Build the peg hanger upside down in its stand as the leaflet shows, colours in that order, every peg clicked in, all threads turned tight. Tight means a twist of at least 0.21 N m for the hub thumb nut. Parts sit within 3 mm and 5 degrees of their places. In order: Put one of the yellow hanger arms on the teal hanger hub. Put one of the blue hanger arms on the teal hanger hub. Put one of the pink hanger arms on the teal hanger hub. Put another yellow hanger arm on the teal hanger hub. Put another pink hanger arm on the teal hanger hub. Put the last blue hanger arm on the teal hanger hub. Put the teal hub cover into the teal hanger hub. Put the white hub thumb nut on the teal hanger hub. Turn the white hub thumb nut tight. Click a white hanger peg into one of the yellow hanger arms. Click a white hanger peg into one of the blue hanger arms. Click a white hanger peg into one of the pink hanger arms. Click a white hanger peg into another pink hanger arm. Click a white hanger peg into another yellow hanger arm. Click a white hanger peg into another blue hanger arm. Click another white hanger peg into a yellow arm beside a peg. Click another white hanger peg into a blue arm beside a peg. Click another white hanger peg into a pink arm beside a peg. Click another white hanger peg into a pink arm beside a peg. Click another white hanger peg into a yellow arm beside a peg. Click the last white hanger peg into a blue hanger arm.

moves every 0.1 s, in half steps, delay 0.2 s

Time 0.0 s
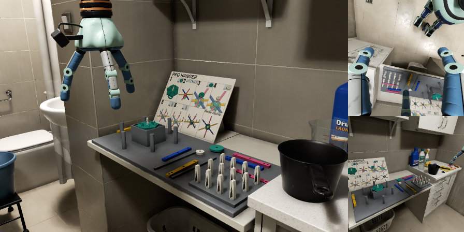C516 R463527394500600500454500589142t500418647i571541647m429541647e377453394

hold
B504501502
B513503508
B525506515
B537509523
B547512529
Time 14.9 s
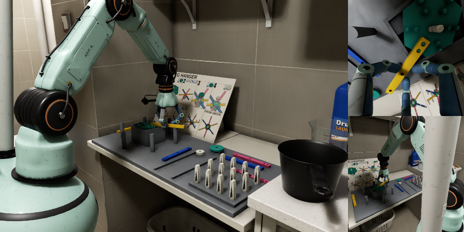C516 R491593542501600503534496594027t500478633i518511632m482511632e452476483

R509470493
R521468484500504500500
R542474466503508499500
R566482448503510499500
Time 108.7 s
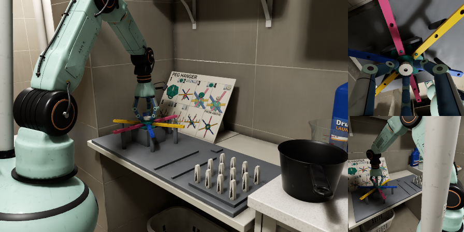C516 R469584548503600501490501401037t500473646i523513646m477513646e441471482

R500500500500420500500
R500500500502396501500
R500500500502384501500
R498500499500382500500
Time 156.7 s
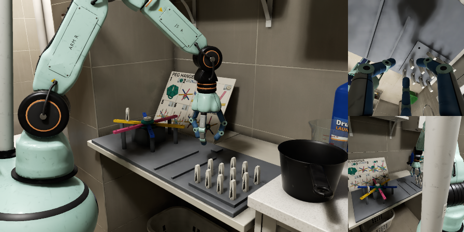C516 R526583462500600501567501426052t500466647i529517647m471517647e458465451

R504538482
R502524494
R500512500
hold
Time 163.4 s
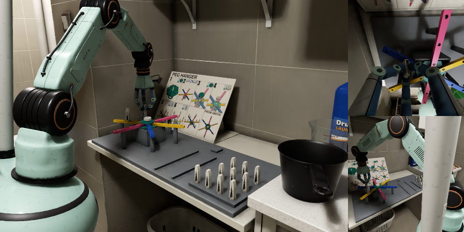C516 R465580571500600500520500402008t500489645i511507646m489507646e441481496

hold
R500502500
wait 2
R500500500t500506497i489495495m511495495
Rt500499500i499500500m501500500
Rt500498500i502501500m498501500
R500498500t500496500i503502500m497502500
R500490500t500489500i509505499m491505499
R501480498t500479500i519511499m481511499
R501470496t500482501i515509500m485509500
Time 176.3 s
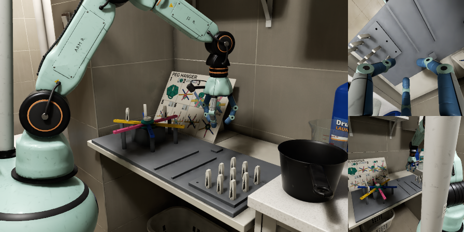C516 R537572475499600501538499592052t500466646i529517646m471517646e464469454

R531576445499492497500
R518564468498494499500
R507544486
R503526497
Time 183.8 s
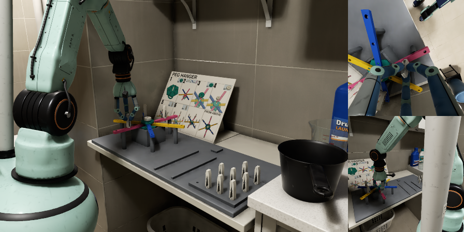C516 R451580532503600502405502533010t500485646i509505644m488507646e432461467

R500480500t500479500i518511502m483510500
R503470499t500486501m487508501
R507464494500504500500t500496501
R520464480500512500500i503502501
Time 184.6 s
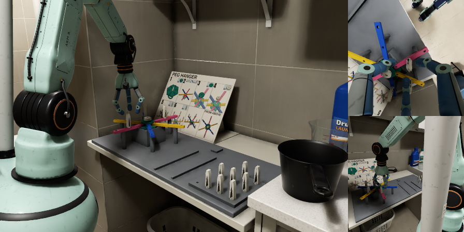C516 R457571526503600502410502543051t500466647i529516646m471517646e431457457

R589500413498550499500
R592500412497550501500
R592500412497550501500
R594502413498550499500
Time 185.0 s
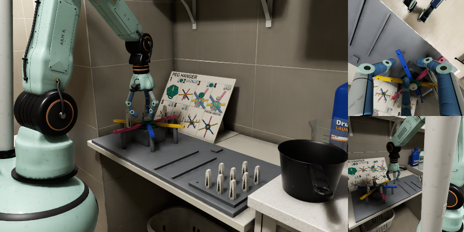C516 R475570508502600501430501572051t500466647i530517646m471517646e432456451

R592502412498548499500
R593500410498550499500
R594500411498550499500
R594502411498550499500
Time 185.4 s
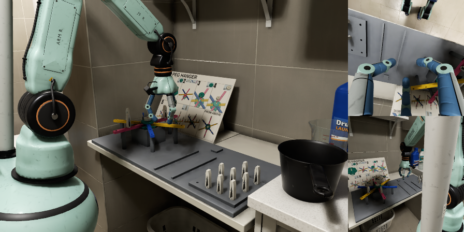C516 R495570489501600501461500592052t500466647i530517646m471517646e437456450

R594502411498550499500
R594510411498550499500
R591522414498548499500
R581546423498544499500
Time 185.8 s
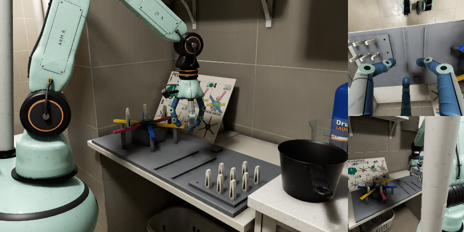C516 R515570469500600500497500600052t500466647i530517646m471517646e448460449

R569568434498536499500
R546572455498524499500
R527564474499516497500
R512546490
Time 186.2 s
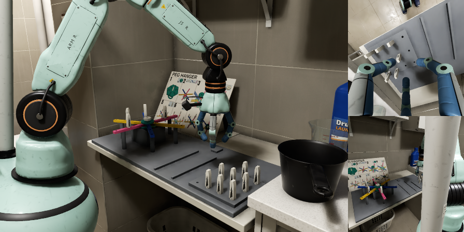C516 R531581454499600500527500596052t500466647i530517646m471517646e464468447

R503526497
R500512500500500500500
hold
hold
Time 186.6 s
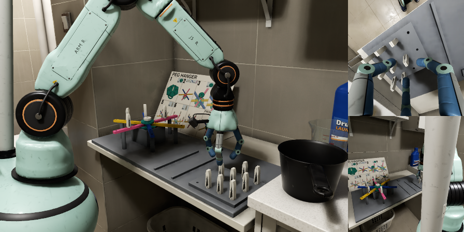C516 R534590451500600500531500595052t500466647i530517646m471517646e468470447

hold
hold
R502518501500498500500t500513500i490494500m510494500
R502536501500496500500
R500538500t500513499i490494500m510494500
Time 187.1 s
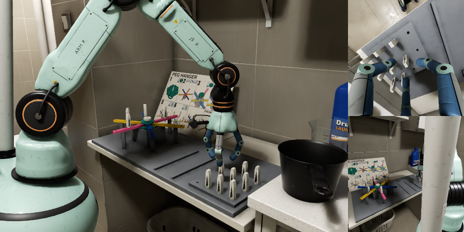C516 R534591451500600500531500595048t500468647i528516647m472516646e469471448

R500530500t500513500i489494500m510494500
R500518500t500505500i489494500m510494500
R500510500t500505500i494496500m506497500
Rt500503500i495497500m505497500
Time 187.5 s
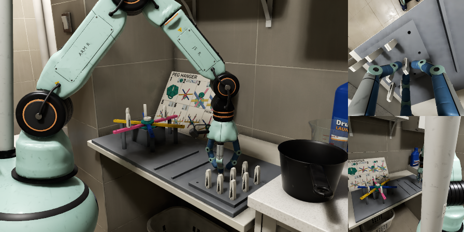C516 R534598451500600500530500595018t500485647i515509647m485509647e473474448

Rt500505498i496498497m504498497
Rt500511495i488493493m512493493
Rt500516491i482490487m518489487
R500498500i482490488m518489488
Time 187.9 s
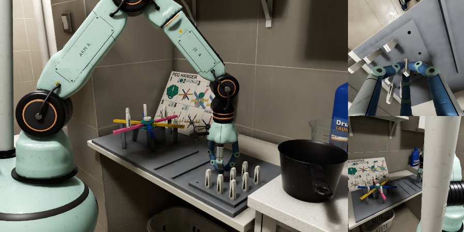C516 R534598451500600500530500595011t500487647i512507646m488507646e473474448

R500490500t500515492
R499480504
R493470512500498500500t500512494i486492492m515490491
R488458526500496500500t500510495i489494494m512491493
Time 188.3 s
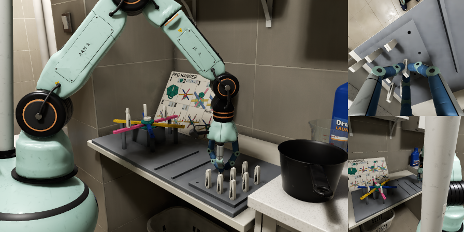C516 R534596452500600500530500595009t500488646i510506645m489507646e472473448

R477428551500492500500
R464404574500488500500
R452402595500484500500i488493493m513491492
R447412610500482500500t500512493i486492491m515490490
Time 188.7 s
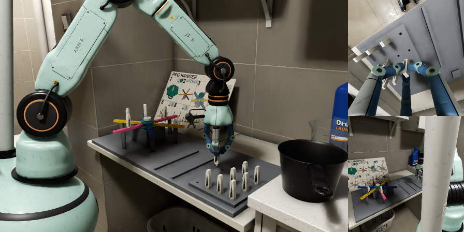C516 R529581462501600500524500597010t500488646i511507645m488507646e461466450

R445444616501482503500t500514492i484491490m517488488
R444474618501482503500t500515492i483490489m518488488
R444492622501482503500
R444500622501480503500
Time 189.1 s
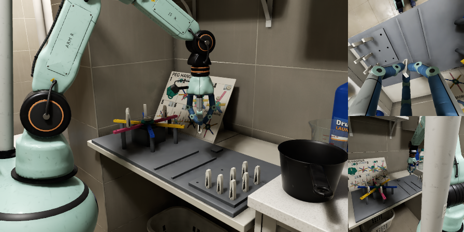C516 R517568487501600499511500599009t500488646i510507645m489507646e449462455

R443502620502480501500
R443502620502482501500
R443502620502482501500
R444502618502482501500
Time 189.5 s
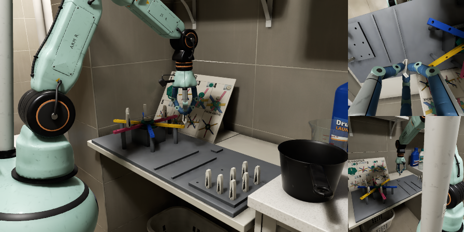C516 R505568513501600499497501600009t500488646i510506645m489507646e447463463

R451502604502482501500
R458506587501486503500
R471520562501490503500
R484530537502494501500t500513493i487493492m515489490
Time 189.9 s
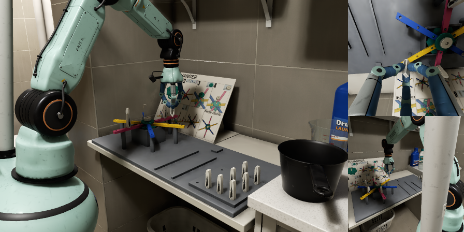C516 R494568535500600499485501599009t500488646i510506645m489507646e447468473

R492528516t500511495i489494494m513490492
R499518504t500510495m512491493
R500510500i490494494m512491492
hold
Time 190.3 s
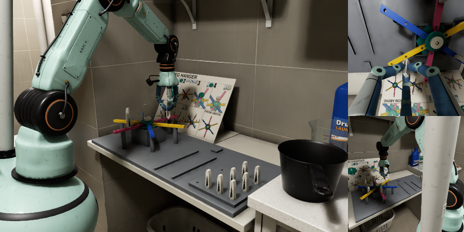C516 R492573540500600499482501598010t500488646i510507645m488507646e448470477

hold
hold
hold
R499506497501506498500
R495514496499512497500
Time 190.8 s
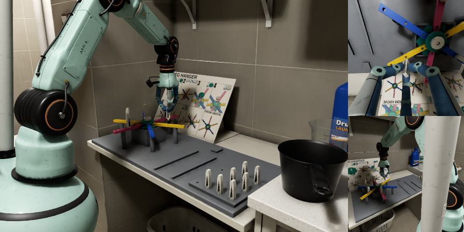C516 R492574540500600500482500598010t500488646i510507645m488507646e449470477

R496514499
R500512500
R502512501
R502510501
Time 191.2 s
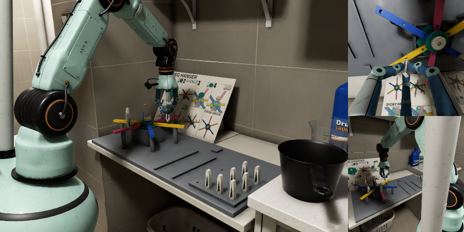C516 R491576540501600499487501599010t500488646i510507645m488507646e449471478

R500510500
R500512500
R500514500
R500514500t499513493i488494494m514490491
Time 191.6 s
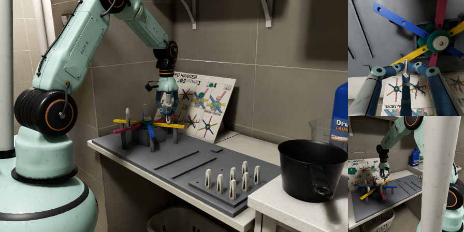C516 R492578540501600499487501599009t500488646i510507645m488507645e449472479

R498516499t499514493i487493493m516489490
R498516499t499515491i485491491m518488488
hold
R499508502t499515492
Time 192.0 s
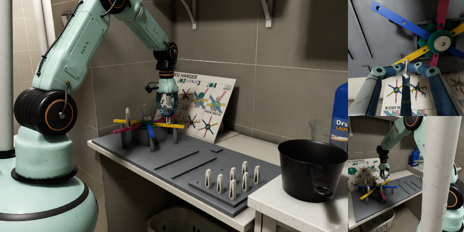C516 R492580540501600500487501599009t500488646i510507645m488507645e449472479

R500504500t499515492
R500500500
R500500500
hold
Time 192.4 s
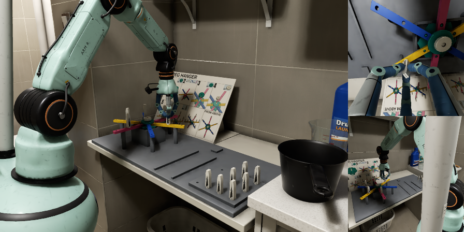C516 R492580540501600499487501599009t500488645i510507645m488507645e449472479

R500500500t499511495i491495496m512491493
Rt499511495
Rt499508496i493496497m509493495
Rt500503498i497498498m504497498
Rt500499500i501500500m499500500
Rt500497500i503501500m498501500
R500498500t500495500i504502500m496502500
R500490500t500481500i516509500m484509500
R500480500t500480500i517509501m482510500
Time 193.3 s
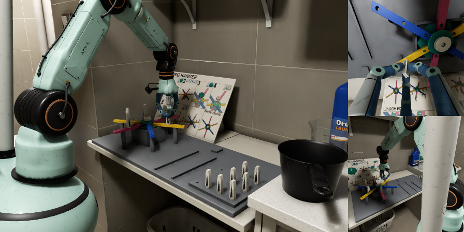C516 R492580540501600499487501599014t500485646i512508646m486508646e449472479

R501472496t500485500m487507500
R503466491500502500500t500495500
R510466472500504500500
R516470450500506500500
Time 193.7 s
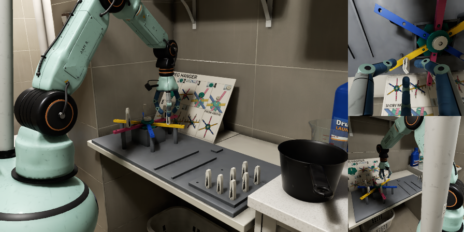C516 R492575539501600499487501599051t500466646i528516646m471517646e448470476

R524484422500510500500
R533494399500514500500m500500501
R538500384500516500500
R540500380499516502500
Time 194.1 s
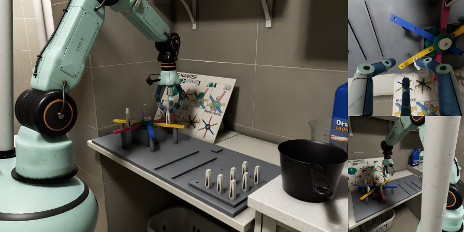C516 R496570526501600500494500600052t500466646i529517647m470517646e446464467

R538500380497516501500
R539500376498516499500
R541500377498516499500
R541500377498516499500
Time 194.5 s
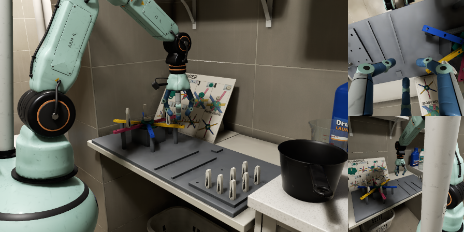C516 R504570500501600500506500600052t500466646i529517647m470517647e444460456

R540500378498516499500
R540502378497516501500
R540508378498516499500
R539520382498516499500
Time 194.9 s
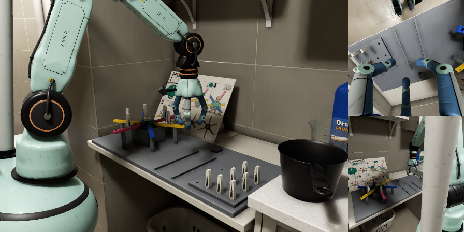C516 R513570473500600501518499598052t500466646i529517647m470517647e445459449

R536546392498514499500
R530570411498512499500
R521574437498508499500
R512562462498504499500
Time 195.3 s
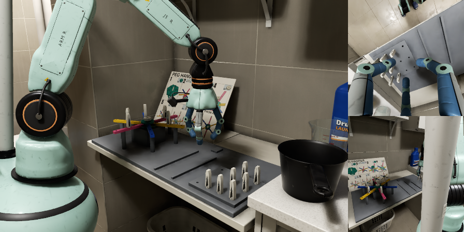C516 R521577448500600501529499596052t500466646i529517647m470517647e454462445

R506544483
R501526496
R500512500
hold
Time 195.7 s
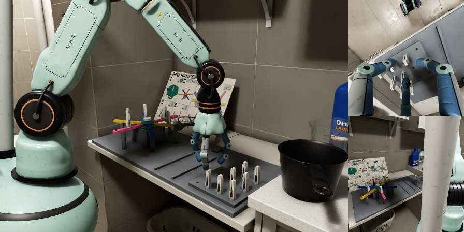C516 R523589441500600500531500595052t500466646i529517647m470517647e462466444

hold
hold
hold
R500518500500498500500t500511500i490494500m511494500
R500536500
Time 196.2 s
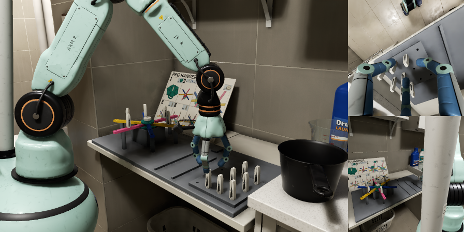C516 R523590441500600500531500595052t500466646i529517647m470517647e462466444

R500538500499498502500t500512500i490494500m511493500
R500530500t500512500i489494500m512493499
R500518500t500512500i490494500m510494499
R500508500t500504498i494496497m507496497
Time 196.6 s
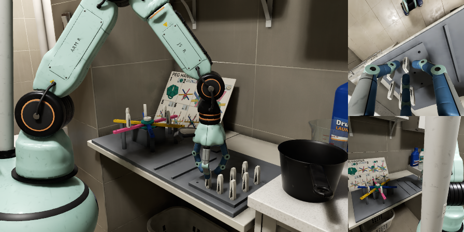C516 R523597441499600500530500595025t500480647i518511647m482510647e467469444

Rt500504500i496498500m504498500
Rt500504498i494497497m506497497
Rt500511496i487493494m512493494
Rt500516491i480489487m519488487
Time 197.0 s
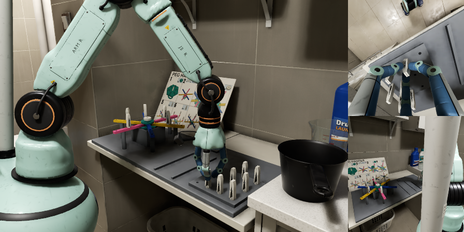C516 R523598441500600500530500595013t500486647i513507647m488507647e467469444

Rt500512494i485491491m515491491
R500492500t500510495i488493493m513492492
R499480502
R494468511500502500500
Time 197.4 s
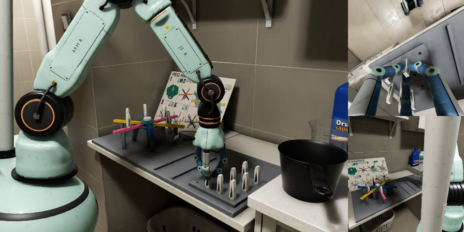C516 R523598441500600500530500595010t500487646i511506646m489507646e467469444

R485456524500504500500i488494493m513491492
R472430547500508500500
R459404570500514500500
R447400591500518500500m514491491
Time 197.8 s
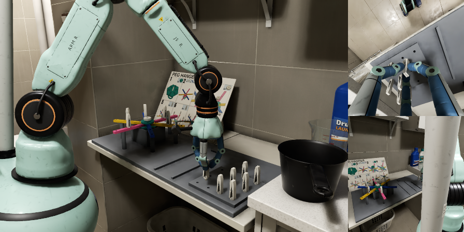C516 R520587447500600500533500594010t500487646i511506646m488507646e458464446

R438414605502520501500t500512494i486492492m516489490
R434446610501520503500t500514493i484491490m517488488
R435474613501520503500t500515492i483490489m518488487
R435490613501522503500
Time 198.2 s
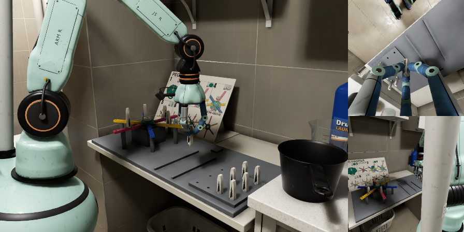C516 R507569468501600499546500589010t500487646i511506646m488507646e439457448

R433498612501522503500
R433500612502520501500
R435500614502520501500
R435502613502522501500
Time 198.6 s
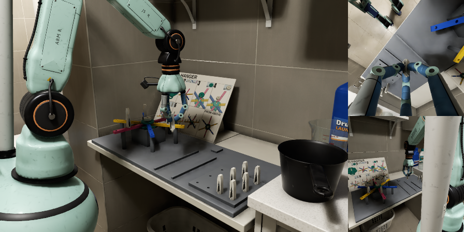C516 R493568493501600499560500580009t500487646i511506646m489507646e435456450

R434502610503522503500
R441502598503518503500
R451506582502516501500
R468518559502512501500m517487488
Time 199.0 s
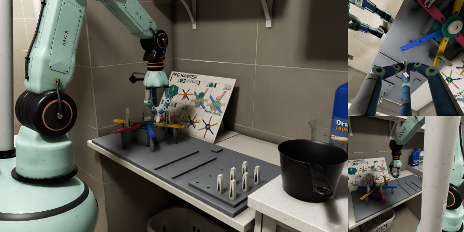C516 R479568516500600499571500570009t500487646i511506646m489507646e436458458

R480528537
R489528517502502501500t500512493i486493492m514488490
R496520505t500510495i489495494m512490492
R500510500
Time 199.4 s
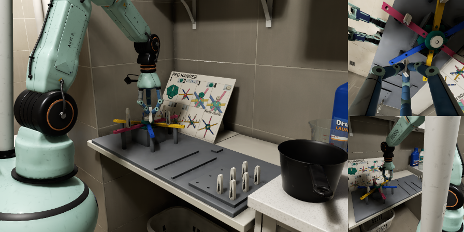C516 R474573525500600499575500566009t500487646i511506646m489506646e438460464

hold
Ri490494494
hold
hold
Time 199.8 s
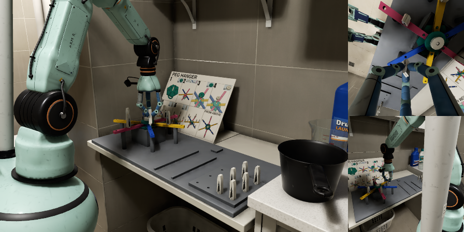C516 R474574525500600500575500566010t500487646i511506646m488506646e438461464

R498506499
R496514500
R496516500
R498512499
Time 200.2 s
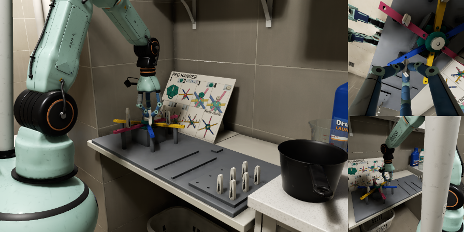C516 R474575524500600500575500566010t500487646i511506646m488506646e438461465

R502510501
R503510499
R502510501
R500512500
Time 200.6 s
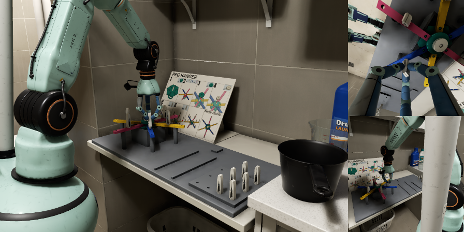C516 R474578524500600500575500566010t500487646i511506646m488506646e439462466

R500514500t499512494i489494494m513489492
R500514500t499513493i487493493m515488490
R500516500t499515492i486492491m517487488
R500516500t499515492i485491491m518487488
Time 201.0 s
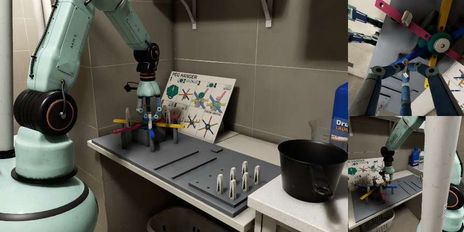C516 R474579524500600500575500566009t500487646i510506645m488506646e440462467

Rt499515492
Rt499515492
R500504500
R500500500
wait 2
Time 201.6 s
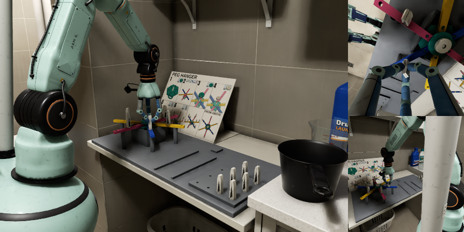C516 R474580524500600500575500566009t500487646i510506645m488506646e440462467

Rt499510495i492495496m512491493
R500500500t500503499i497498499m504497498
Rt500499500i501500500m499500500
Rt500497500i502501500m497501500
Rt500495500i504502500m496502500
Rt500482500i516510500m485509500
Rt500481500i518510500m484510500
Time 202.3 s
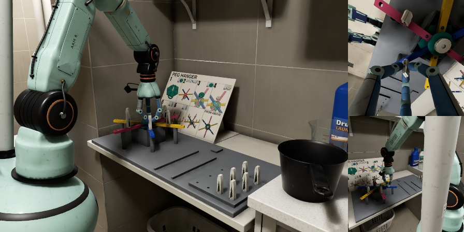C516 R474580524500600500575500566015t500484646i512507646m485507646e440462467

Rt500486500i514508500m488508500
hold
hold
hold
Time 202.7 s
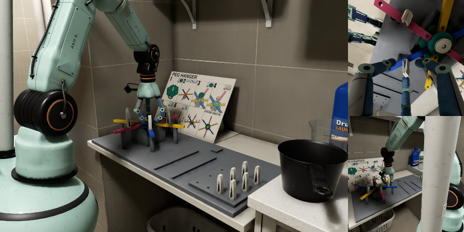C516 R474580524500600500575500566051t500466646i528516646m471516646e440462467

hold
R500498500
R500490500
R500480500
R503470499
R508464495500498500500
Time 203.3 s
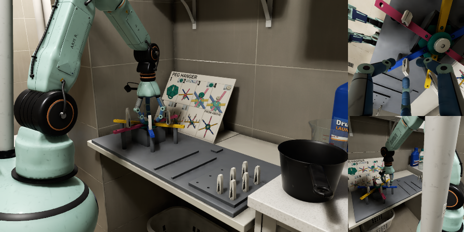C516 R474578524500600500575500566052t500466646i529517646m471517646e439462466

R522464480500496500500
R542470462500492500500
R564482442500488500500
R580494427500486500500
